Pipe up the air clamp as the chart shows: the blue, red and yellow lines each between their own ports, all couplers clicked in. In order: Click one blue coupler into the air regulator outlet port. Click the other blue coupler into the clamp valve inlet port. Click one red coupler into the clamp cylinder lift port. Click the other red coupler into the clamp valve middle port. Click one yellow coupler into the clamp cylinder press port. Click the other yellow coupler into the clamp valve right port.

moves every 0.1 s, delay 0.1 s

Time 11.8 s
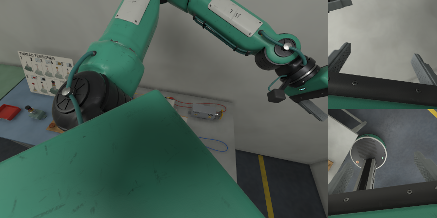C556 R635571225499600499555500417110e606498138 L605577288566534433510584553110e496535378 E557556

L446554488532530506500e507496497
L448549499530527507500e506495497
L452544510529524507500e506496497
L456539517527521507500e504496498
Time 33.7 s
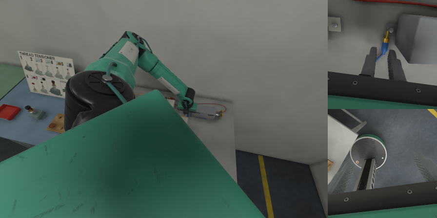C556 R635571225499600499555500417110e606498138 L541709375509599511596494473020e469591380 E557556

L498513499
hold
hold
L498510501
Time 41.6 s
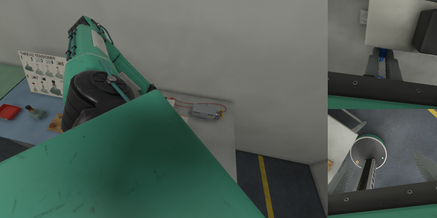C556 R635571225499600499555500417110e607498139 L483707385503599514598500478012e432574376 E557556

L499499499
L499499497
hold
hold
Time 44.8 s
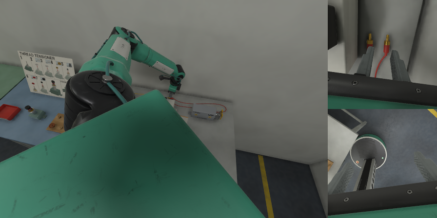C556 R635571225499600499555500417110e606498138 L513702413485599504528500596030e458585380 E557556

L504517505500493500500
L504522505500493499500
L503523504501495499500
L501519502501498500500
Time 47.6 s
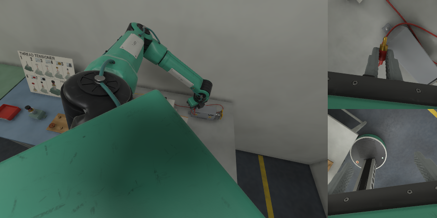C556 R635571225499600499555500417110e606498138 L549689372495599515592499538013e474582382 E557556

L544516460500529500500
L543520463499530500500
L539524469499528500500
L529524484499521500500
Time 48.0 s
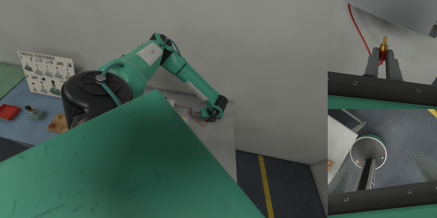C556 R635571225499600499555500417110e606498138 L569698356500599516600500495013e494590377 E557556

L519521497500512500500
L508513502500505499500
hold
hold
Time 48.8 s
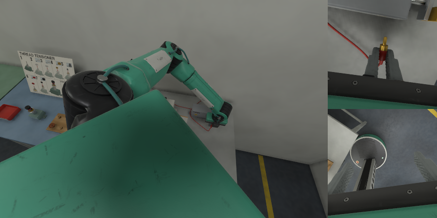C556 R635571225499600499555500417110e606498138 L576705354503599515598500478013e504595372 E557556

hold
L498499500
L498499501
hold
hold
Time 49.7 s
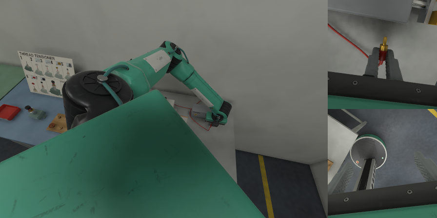C556 R635571225499600499555500417110e606498138 L575705356503599515598500479013e503595372 E557556

L496500513
L497502510
L499503506
L500503504
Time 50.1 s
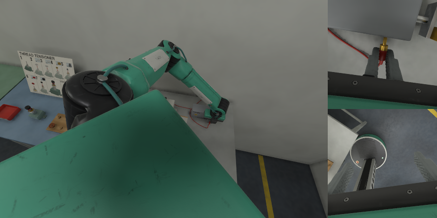C556 R635571225499600499555500417110e606498137 L575706361503599515598500479013e501595373 E557556

L500503504
L499502504
L499500503
L499499504
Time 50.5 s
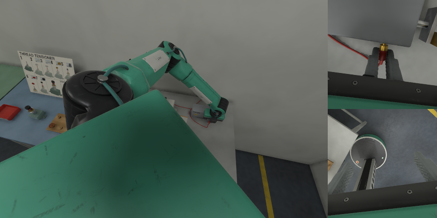C556 R635571225499600499555500417110e606498138 L575707363503599515598500479013e502595373 E557556

L500499505
hold
hold
hold
L500499505
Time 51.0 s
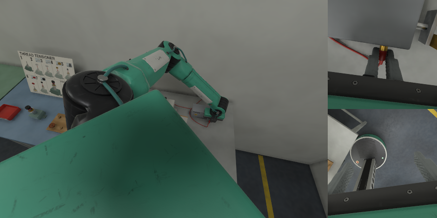C556 R635571225499600499555500417110e606498138 L575707364503599515598500478013e502595373 E557556

L501499508
L501499509
L501499511
L502499512
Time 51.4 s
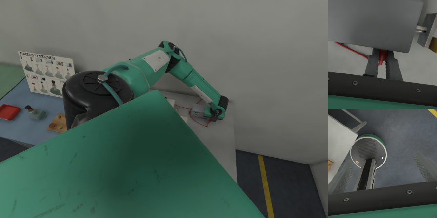C556 R635571225499600499555500417110e606498138 L575707365503599514598500478013e502595373 E557556

L502500512e504497499
hold
hold
hold
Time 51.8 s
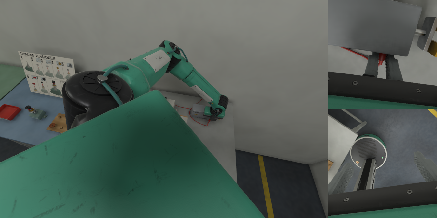C556 R635571225499600499555500417110e607498139 L576707366502599514598501478013e503595374 E557556

hold
L500499505
L499499501
L499499499
L499499498
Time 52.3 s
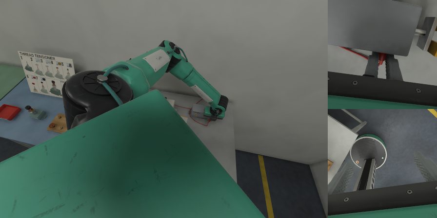C556 R635571225499600499555500417110e606498138 L575707366503599515598500479013e502595373 E557556

L498499498
hold
hold
hold
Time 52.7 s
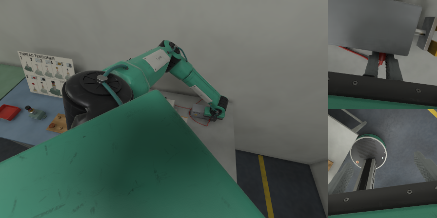C556 R634571225499600499555500417110e606498137 L575707365503599515598500478013e502594373 E557556

L499499498499500500517
hold
hold
hold
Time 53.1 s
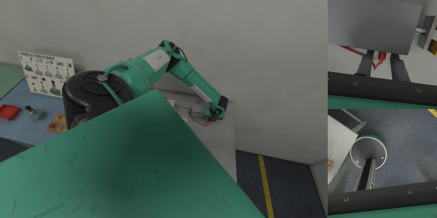C556 R634571225499600499555500417110e606498137 L575707365503599514598500478030e502595373 E557556

L498497499500499500500
L495485498500498500500
L490471498500495501500
L475463500500485502500
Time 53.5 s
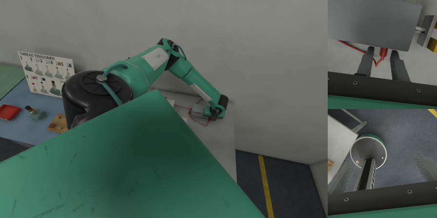C556 R635571225499600499555500417110e606498137 L574703365503599515598500481030e500593374 E557556

L460463504500476504500
L453471512499471505500
L453480521498469504500
L456487533497468504500
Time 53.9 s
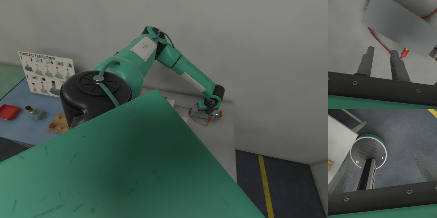C556 R635571225499600499555500417110e606498138 L558689368493599513598505517030e488585380 E557556

L459491542497468504500
L462495547496468503500e473491504
L463499548496469502500
L462505546496469502500
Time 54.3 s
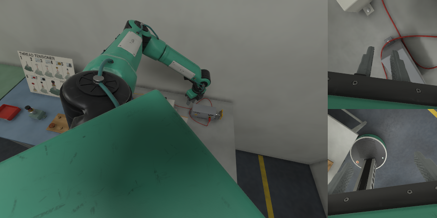C556 R635571225499600499555500417110e606498137 L541686386485599502579511560030e472580382 E557556

L460514539495469501500
L458523531495469500500
L458528525496470500500
L464527517497476500500
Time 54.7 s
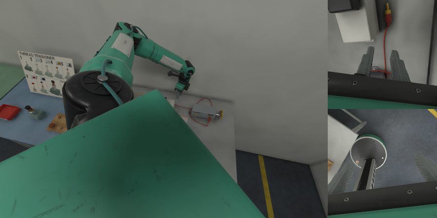C556 R635571225499600499555500417110e606498137 L523694402486598487543518588030e463582382 E557556

L473522510498482499500
L485512503499490499500
L495503500500497500500
hold
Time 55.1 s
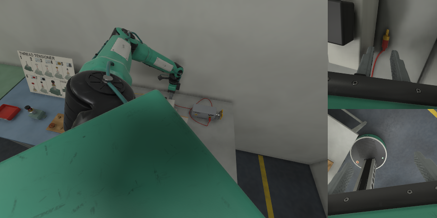C556 R635571225499600499555500417110e606498137 L514702406491598480522521595030e459586380 E557556

hold
hold
hold
L500498498
hold
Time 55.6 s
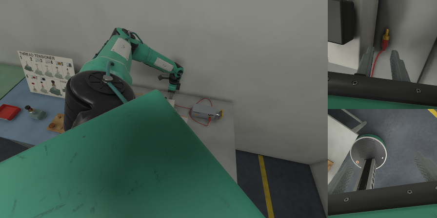C556 R635571225499600499555500417110e606498137 L514702406490598481523521595030e459586380 E557556

hold
hold
L498514498505500501492
L497529498509500503500
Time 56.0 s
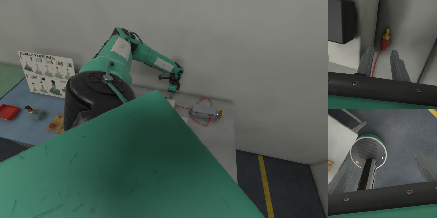C556 R635571225499600499555500417110e606498137 L514702406490598482523520595029e459586380 E557556

L497531497507500503500
L498524496
L498513497502500500500
L499504498
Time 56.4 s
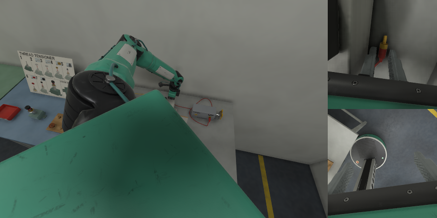C556 R635571225499600499555500417110e606498137 L513715405487599490522513597022e463592379 E557556

L499500499500500500479
hold
hold
hold
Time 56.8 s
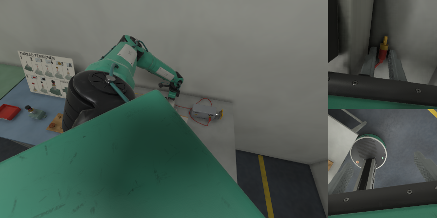C556 R635571225499600499555500417110e606498138 L513715406487599490522512597022e464593379 E557556

hold
hold
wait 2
L502484500500503500500
L507468502500507500500e496481506
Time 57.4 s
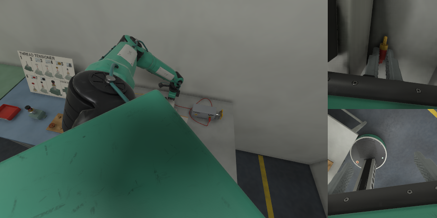C556 R635571225499600499555500417110e606498138 L513714405487599490522513597012e464593379 E557556

L518460503500516500500e502479506
L527460499499525500500e508483505
L528463488501530500500e504484504
L522468474503531499500e499484504
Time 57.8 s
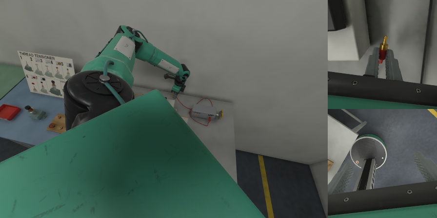C556 R635571225499600499555500417110e607498137 L522698406485599494549512586012e464584381 E557556

L510474461504531497500
L497479452503531496500
L478490451501532497500
L464502455500532499500
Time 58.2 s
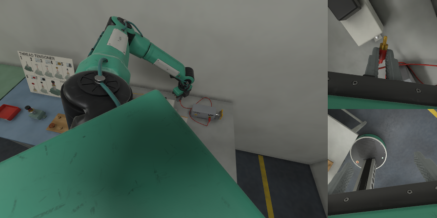C556 R635571225499600499555500417110e606498137 L524688389489599507584505554012e457577382 E557556

L456512461499531500500
L455517467499531500500
L458522475499531498500
L463524482499530496500
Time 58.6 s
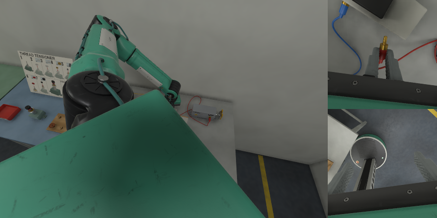C556 R635571225499600499555500417110e607498138 L506694373494599510599505509012e444575380 E557556

L474524493499523496500e491501497
L484521503500515497500e501502500
L494512505500508499500
L498504502
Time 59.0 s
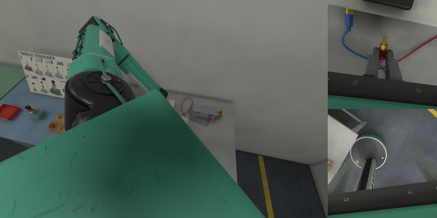C556 R635571225499600499555500417110e607498138 L497704372502599510598500479012e439576378 E557556

hold
hold
L498499503
L497500509500499499500
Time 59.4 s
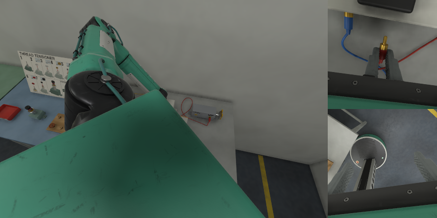C556 R635571225499600499555500417110e607498138 L496705372502599510598500478012e439576378 E557556

L497501512
L497501511
L498502508
L499503505
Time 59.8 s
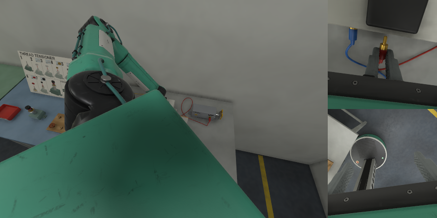C556 R635571225499600499555500417110e607498138 L495705377503599510598500479012e439576378 E557556

L500503503
L500503503
L500501503
L500499502
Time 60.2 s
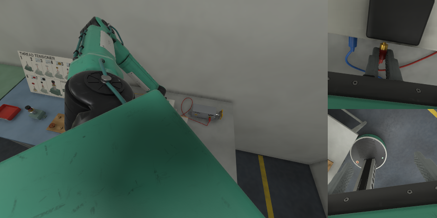C556 R635571225499600499555500417110e607498138 L495707379503599510598500479012e440576378 E557556

L500498502
L500499503
L500499502501499500500
hold
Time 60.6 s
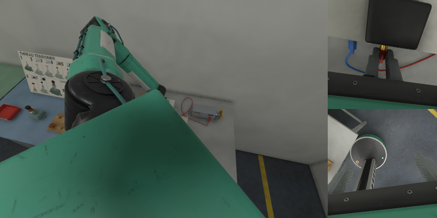C556 R635571225499600499555500417110e607498138 L496707380503599510598499479012e440576378 E557556

hold
L500499504
L501499507
L501499509
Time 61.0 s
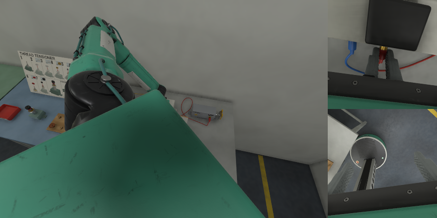C556 R635571225499600499555500417110e607498138 L496707381503599510598500479012e440576378 E557556

L501499509
L501499510
L501499511
hold
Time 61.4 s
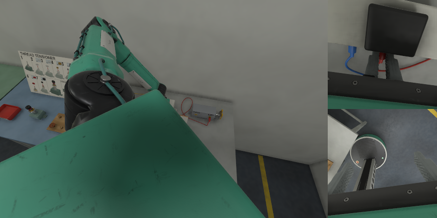C556 R635571225499600499555500417110e607498139 L496707383502600509598500479012e441576379 E557556

L501499507
hold
hold
L500499503
L499499500
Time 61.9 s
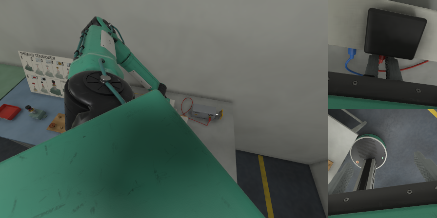C556 R635571225499600499555500417110e607498139 L496707383502600509598500479012e441576379 E557556

L499499498
L498499497
hold
hold
